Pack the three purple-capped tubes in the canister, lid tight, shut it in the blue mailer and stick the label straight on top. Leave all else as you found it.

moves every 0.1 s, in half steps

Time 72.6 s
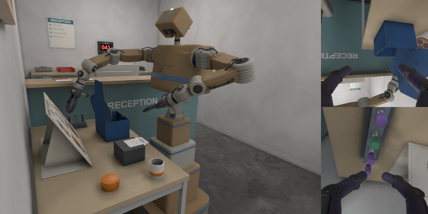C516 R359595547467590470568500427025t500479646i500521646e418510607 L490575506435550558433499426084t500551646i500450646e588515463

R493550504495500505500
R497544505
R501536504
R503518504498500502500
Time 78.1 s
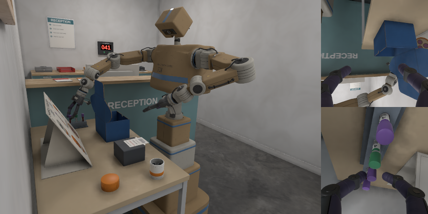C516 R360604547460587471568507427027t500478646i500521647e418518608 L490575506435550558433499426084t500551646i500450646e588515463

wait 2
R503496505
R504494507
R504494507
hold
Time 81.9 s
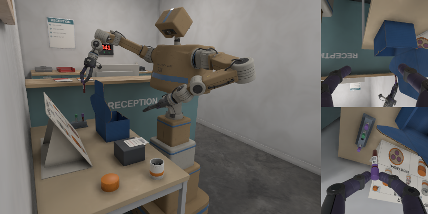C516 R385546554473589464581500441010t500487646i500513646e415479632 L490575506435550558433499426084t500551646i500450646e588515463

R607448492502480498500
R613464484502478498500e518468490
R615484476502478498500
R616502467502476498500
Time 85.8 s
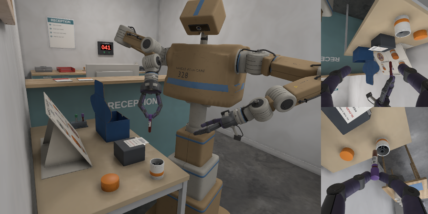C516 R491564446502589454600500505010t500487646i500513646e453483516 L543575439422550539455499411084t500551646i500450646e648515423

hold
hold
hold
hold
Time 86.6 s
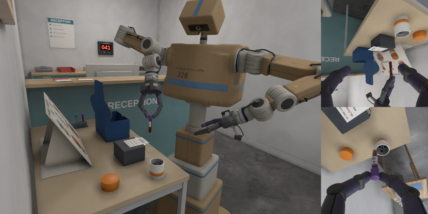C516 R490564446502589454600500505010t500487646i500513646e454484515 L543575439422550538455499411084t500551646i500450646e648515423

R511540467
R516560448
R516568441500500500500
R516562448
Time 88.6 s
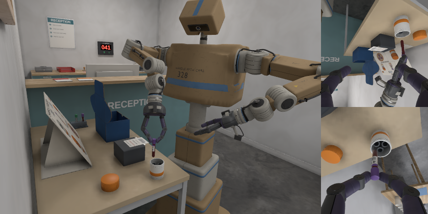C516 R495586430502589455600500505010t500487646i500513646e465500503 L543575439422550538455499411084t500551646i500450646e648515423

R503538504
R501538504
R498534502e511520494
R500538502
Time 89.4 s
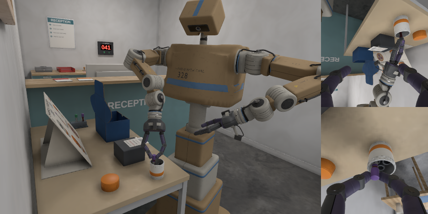C516 R496603430502589455600500505010t500487646i500513646e467512502 L543575439422550538455499411084t500551646i500450646e649515423

hold
hold
hold
Rt500506498i500490496
Rt500502499i500496499
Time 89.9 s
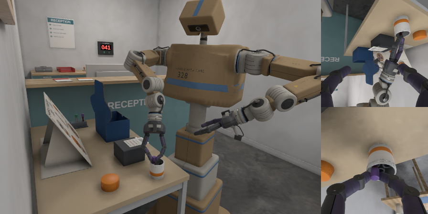C516 R496604430502589454600500505010t500487646i500513646e467513502 L543575439422550539455499411084t500551646i500450646e649516423

Rt500499500i500501500
Rt500497500i500503500
Rt500495500i500505500
Rt500494500i500506500
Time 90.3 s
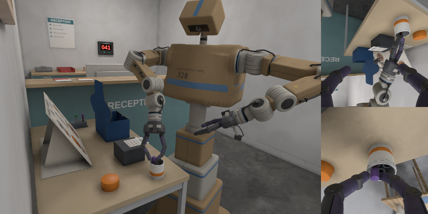C516 R496604431502589455600500505016t500483646i500516646e467513502 L543575439422550539455499411084t500551646i500450646e649516423

hold
Ri500502500
R500492502
R498470502
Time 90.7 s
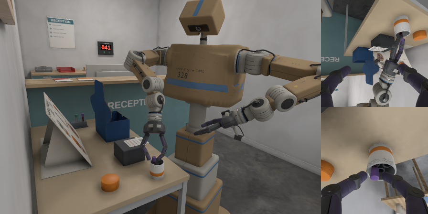C516 R496603430502589455600500505025t500479646i500520647e467513502 L543575439422550539455499411084t500551646i500450646e649516423

R493444508
R471428518502504500500
R445422532502506500500
R425424542502508500500
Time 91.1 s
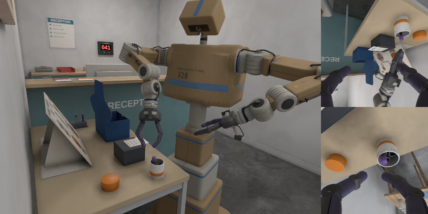C516 R489589434501589455600500502025t500479646i500520647e461503505 L543575439422550539455499411084t500551646i500450646e649516423

R420428546504510497500e439444548
R416430548504510497500e443446551
R416430548504510499500e448446556
R416432548502510500500
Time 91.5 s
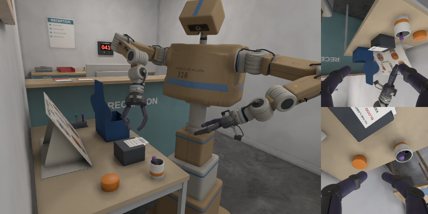C516 R472575444499590456600499495025t500479646i500520647e448492516 L543575439422550539455499411084t500551646i500450646e648515423

R415434551504512499500
R411436553504512499500
R413440553504512499500
R412442555502512500500
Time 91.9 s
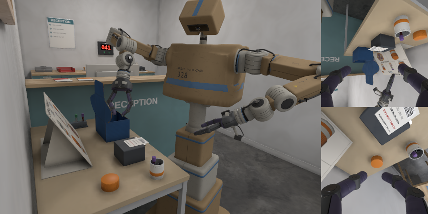C516 R454563454496590458599499487025t500479646i500520647e439485531 L543575439422550539455499411084t500551646i500450646e649515423

R412444555502512500500
R410448558504514499500e479474564
R412452557504514499500
R410456560502516502500
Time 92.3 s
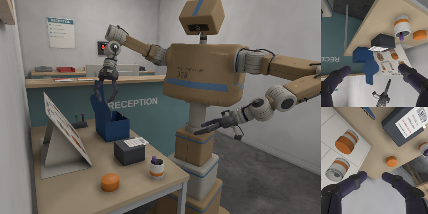C516 R436553466492591460597498478025t500479646i500520647e434480546 L543575439422550539455499411084t500551646i500450646e649515423

R410460560502516502500
R407464563504518501500
R409470564504518499500
R410476566502520500500e493496546
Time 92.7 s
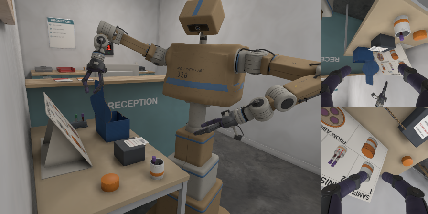C516 R417546479488592462594498466025t500479646i500520647e431479558 L543575439422550539455499411084t500551646i500450646e648515423

R408482568502520502500e495498544
R409488570502522502500e496504538
R409496572502522502500e495510534
R413504572501522504500e494512530
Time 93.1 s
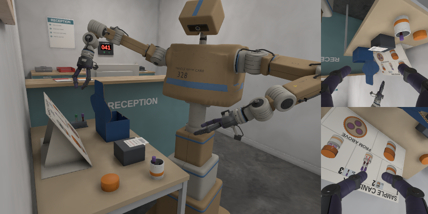C516 R398545493482592466588499452025t500479646i500520647e430480567 L543575439422550538455499411084t500551646i500450646e649515423

R415512571501524504500
R415522573500526502500
R418532575500526502500
R423540573501526504500
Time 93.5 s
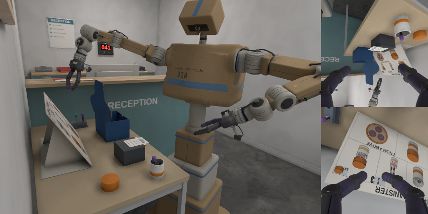C516 R383549506477592469580500440025t500479646i500520647e429484574 L543575439422550538455499411084t500551646i500450646e649515423

R427548573501528504500
R433554569499528504500
R437562569499526504500
R439570568497526505500
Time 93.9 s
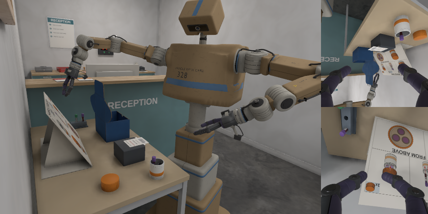C516 R367563523469592474565501424025t500479646i500520647e427491578 L543575439422550538455499411084t500551646i500450646e649515423

R446574565497528505500
R450578562497528505500
R455580559497526505500
R459584558495526505500
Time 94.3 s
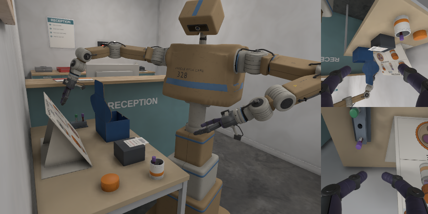C516 R356580536462590479550501413025t500479646i500520647e426500580 L543575439422550538455499411084t500551646i500450646e648515423

R464582553495524507500
R471570545495520507500
R481548528497514505500
R493526516498508502500
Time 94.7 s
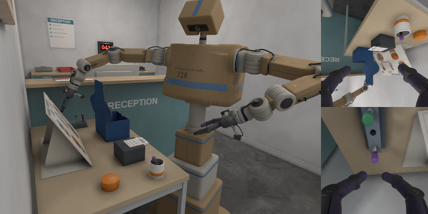C516 R350593544457589483538500408025t500479646i500520647e426508580 L543575439422550538455499411084t500551646i500450646e648515423

hold
hold
hold
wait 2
R504496499
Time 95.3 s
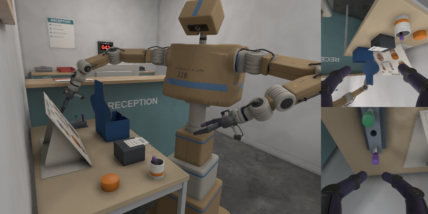C516 R350594544457588483538500407025t500479646i500520647e426508580 L543575439422550538455499411084t500551646i500450646e648515423

R505496497
hold
hold
hold
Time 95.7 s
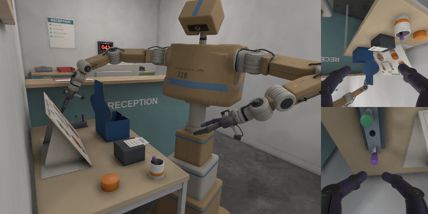C516 R350594544457588483538500407025t500479646i500520647e426508580 L543575439422550538455499411084t500551646i500450646e648515423

R502516502498502500500
R500536502
R500542502
R502536500
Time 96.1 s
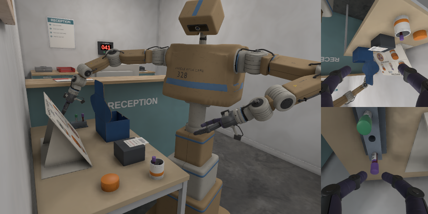C516 R350601544457588482537500407025t500479646i500520647e425512578 L543575439422550538455499411084t500551646i500450646e648515423

R504520501
R504506501
hold
hold
Rt500505500i500495500
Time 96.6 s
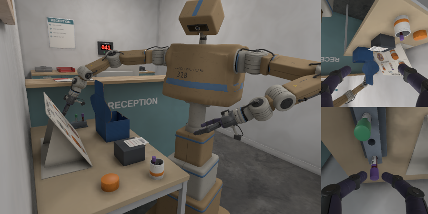C516 R350603544457588482537500407025t500479646i500520647e425514577 L543575439422550538455499411084t500551646i500450646e648515423

hold
Rt500505500i500495500
Rt500505500i500495500
Rt500505500i500495500
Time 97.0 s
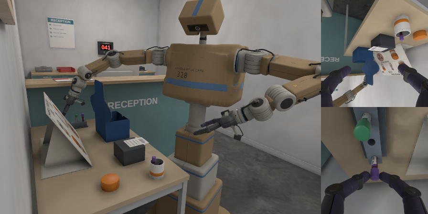C516 R350603544457588482537500407015t500484646i500516647e425514577 L543575439422550538455499411084t500551646i500450646e648515423

Rt500501500i500499500
Rt500502498i500494497
Rt500506497i500489495
Rt500509496i500487494
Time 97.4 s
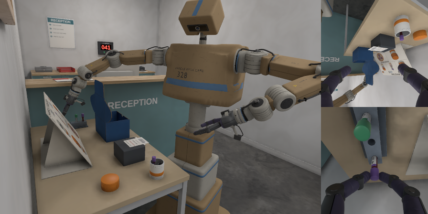C516 R350603544457588482537500407011t500486646i500513646e425514577 L543575439422550538455499411084t500551646i500450646e648515423

hold
R502480502i500489496
R502452502
R502422500
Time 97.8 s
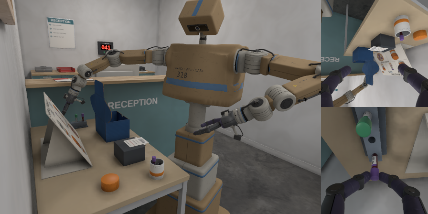C516 R350599544456588482537500407010t500486645i500513646e426512579 L543575439422550538455499411084t500551646i500450646e648515423

R504402499
R505388493
R506384482502496500500
R509386467502494498500
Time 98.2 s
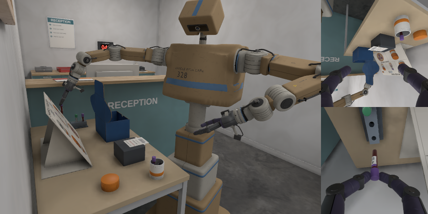C516 R350579542456588482538500407010t500486645i500513646e426503583 L543575439422550538455499411084t500551646i500450646e648515423

R516390452502490498500
R524396442504488497500
R533400436504486497500
R545410431504486497500
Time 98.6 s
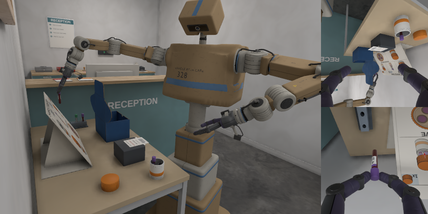C516 R354558531459589480545500411010t500486645i500513646e426494577 L543575439422550538455499411084t500551646i500450646e648515423

R556420427504486497500
R567430422504484497500e510454459
R574444423501482496500e511458463
R582454421501482496500e513458467
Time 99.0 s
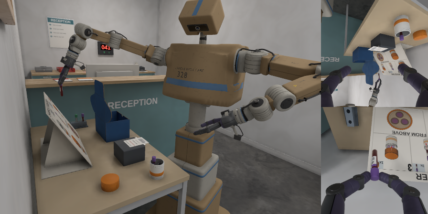C516 R366544516463590477555501416010t500486645i500513646e428485571 L543575439422550539455499411084t500551646i500450646e648515423

R586466425502482498500e511466467
R591476426502480498500e513466467
R595486427501480496500e513472465
R595494429501480496500e512478461
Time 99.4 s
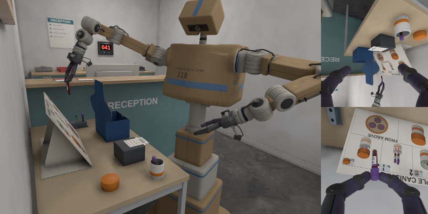C516 R384540500468591474565501424010t500486645i500513646e431478565 L543575439422550539455499411084t500551646i500450646e649515423

R595500429502480498500e514478458
R596508431502480498500e514482458
R597512435501480496500e511490457
R597516437499480496500e510496453
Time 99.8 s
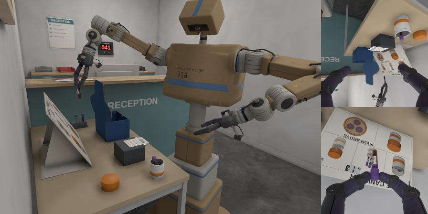C516 R403541485473592471575502434010t500486645i500513646e433475557 L543575439422550538455499411084t500551646i500450646e648515423

R595518437499480496500
R594522439500480498500
R596526441500478498500
R594528443498478498500
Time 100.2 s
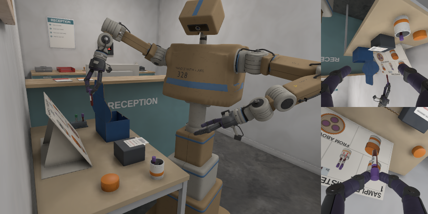C516 R422546471478592468584501445010t500487645i500513646e436475547 L543575439422550538455499411084t500551646i500450646e648515423

R596530443498478498500
R594530443498478498500e526508439
R594534443498478498500e530510437
R595536445498478498500e531516436
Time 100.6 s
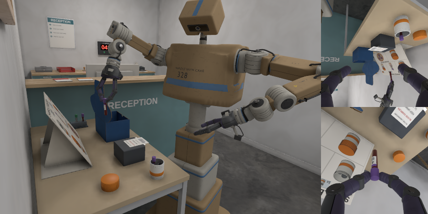C516 R442553458484592464591500459010t500487645i500513646e441476535 L543575439422550539455499411084t500551646i500450646e649515423

R595538447498478498500e531524436
R595540447498476498500e535528435
R593540448496474499500e538528439
R591542448496474499500
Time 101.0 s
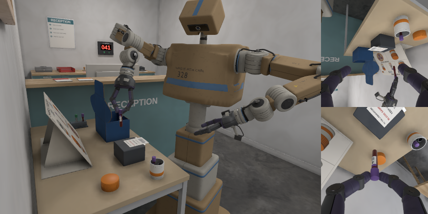C516 R461562446490592461597499474010t500487645i500513646e448481522 L543575439422550538455499411084t500551646i500450646e649515423

R594544450494474499500
R594544450494474501500
R590542452494474501500
R590544452494474501500
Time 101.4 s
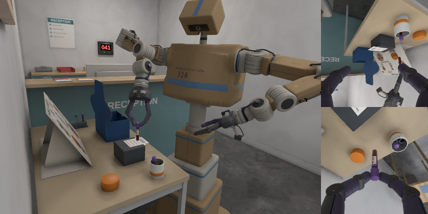C516 R481571435498590457600499493010t500487645i500513646e458489510 L543575439422550538455499411084t500551646i500450646e648515423

R588544453492474502500
R577540459492476502500
R561532469494480499500
R539518482496488499500
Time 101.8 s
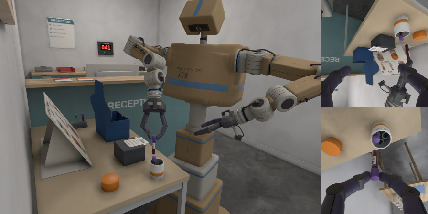C516 R497580426504589454600500509010t500487645i500513646e468497502 L543575439422550538455499411084t500551646i500450646e648515423

R517506492496494501500
hold
hold
hold
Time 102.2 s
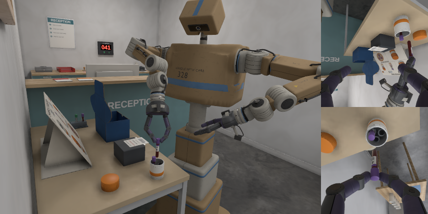C516 R499581424505588453599500512010t500487645i500513646e470498501 L543575439422550539455499411084t500551646i500450646e648515423

R499496504
R499500504
R500516508
R501536512
R500544510
